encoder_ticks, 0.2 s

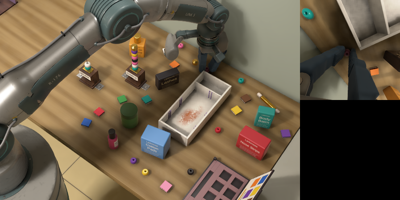R joints 11 64 62 0 54 -61, 732 -141 14, 1 0 -100, -77 64 -1, 16. Torso joints 178. Base. Camera -119 -652 1176, 44 39 -81, 66 -75 0
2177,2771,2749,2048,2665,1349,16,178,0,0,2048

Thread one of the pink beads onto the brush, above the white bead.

2177,2743,2758,2048,2683,1348,12,178,0,0,2048
